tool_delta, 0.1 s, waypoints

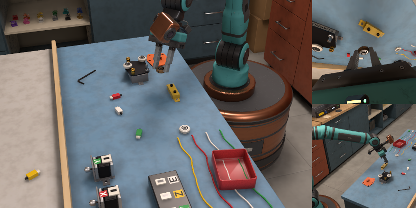R 2 607 1091, -24 90 -36, 84 1 -54, 31. Camera 698, -1 57 82, 100 2 0

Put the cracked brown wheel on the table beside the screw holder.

R457611530493500487469
